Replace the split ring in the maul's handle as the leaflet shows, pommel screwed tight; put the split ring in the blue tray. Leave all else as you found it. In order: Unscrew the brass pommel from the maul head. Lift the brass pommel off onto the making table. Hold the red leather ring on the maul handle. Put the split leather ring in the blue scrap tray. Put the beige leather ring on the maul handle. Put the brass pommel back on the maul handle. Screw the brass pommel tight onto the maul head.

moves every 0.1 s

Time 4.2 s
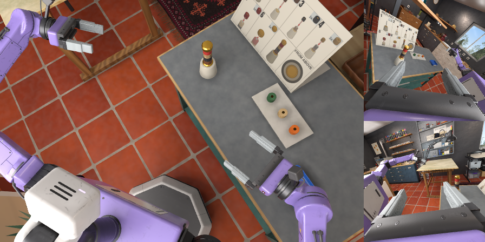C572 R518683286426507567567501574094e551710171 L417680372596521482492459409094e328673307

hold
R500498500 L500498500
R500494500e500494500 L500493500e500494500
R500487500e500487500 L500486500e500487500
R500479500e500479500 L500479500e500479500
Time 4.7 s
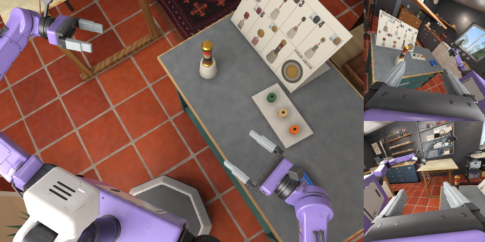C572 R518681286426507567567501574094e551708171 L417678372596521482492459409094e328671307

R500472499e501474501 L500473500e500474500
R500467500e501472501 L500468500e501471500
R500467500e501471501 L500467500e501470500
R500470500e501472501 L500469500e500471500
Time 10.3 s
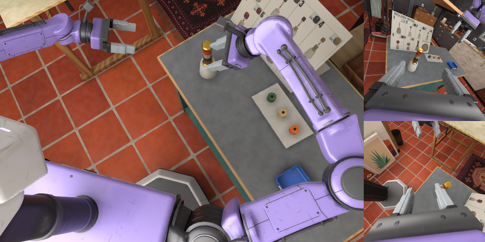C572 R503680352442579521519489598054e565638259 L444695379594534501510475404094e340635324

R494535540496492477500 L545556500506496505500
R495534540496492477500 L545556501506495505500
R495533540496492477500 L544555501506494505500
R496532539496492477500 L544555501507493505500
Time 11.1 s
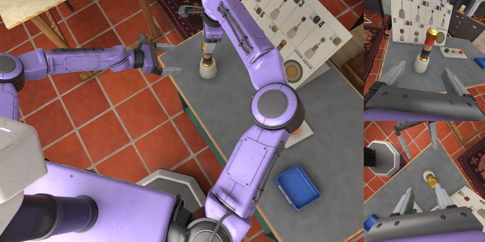C572 R500702378486599502495497600054e535637295 L474732379588544518524492403094e361660336

R497521526498494483500 L538549501506492505500
R498514518499496488500 L532542501506493505500
R499507509 L524532501504494504500
L516521500503496503500
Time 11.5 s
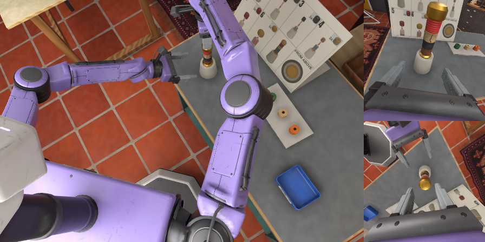C572 R499707384499600500490500599054e521642302 L485746379584547527531499405094e371677334

R501501501500500499500 L509511500502497501500
hold
hold
hold
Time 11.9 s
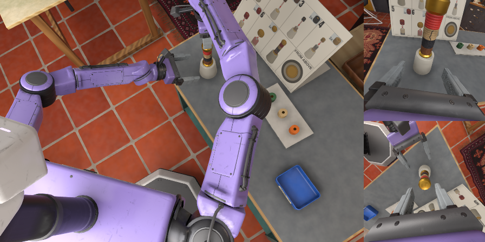C572 R500707384500600500490500599054e520642303 L486747379583547529533500406094e373681333

hold
hold
hold
R500503500 L503502502
R501508500 L507504504
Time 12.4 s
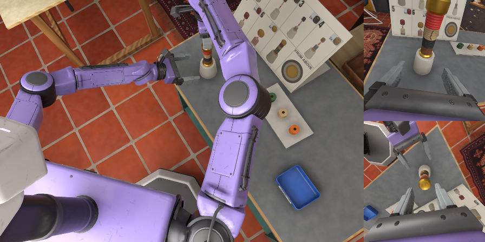C572 R500708384500600500490500599054e520642303 L487748379583547529533500406094e373682333

R501516500 L515509507
R502522501 L522512509
R502525501 L526515510
R501525500 L527515510
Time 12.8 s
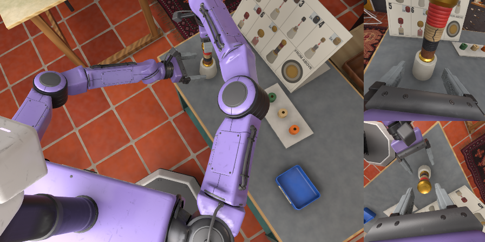C572 R500715384500600500490500599054e519645303 L494752382584547529532500405094e382683333

R500521500 L526515509
R499515499 L525514509
R500509500 L520511507
L516508506
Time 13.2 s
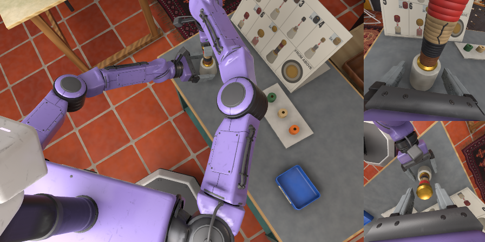C572 R500720384500600500490500599054e519648304 L502756385584547529532500405094e397684330

R500501500
hold
hold
R500499500500500500460 L500500500500499500460
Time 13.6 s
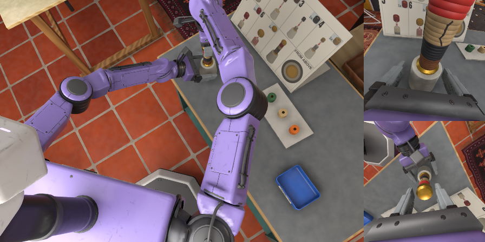C572 R500720384500600500490500599054e519648304 L503757385583547529533500405094e401685328

R500500500500500500460 L500500500500499500460
R500500500500500500460 L500500500500500500460
R500500500500500500490 L500500501500500500460
R500500499500500500490 L500500501500500500490
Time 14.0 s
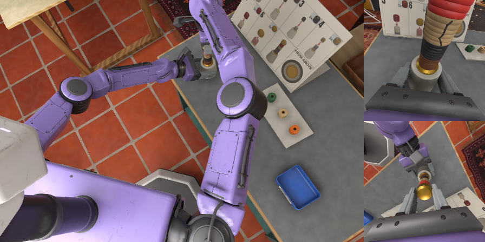C572 R500720384500600500490500599039e519648304 L503757385583547529533500406067e401685328

R500500499500500500490 L500500501500500500490
L500500501500500500490
hold
R500500500
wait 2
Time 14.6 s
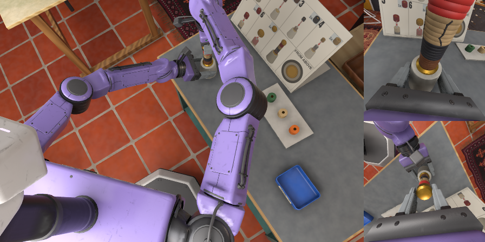C572 R500720384500600500490500600039e519648304 L503757385583547529533500406067e401685328

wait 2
R500500500500482500500e504505498
R500500500500463500500
R500500500500444500500
R500500499500436500500
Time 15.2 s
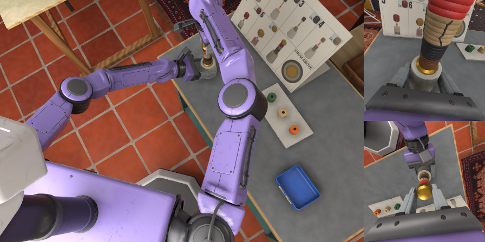C572 R500720384500600500467500594039e519649304 L503757385583547529533500406067e401685328

R500500499500432500500e506508498
R500500499500430500500
R500500500500430500500
R500500500500430500500
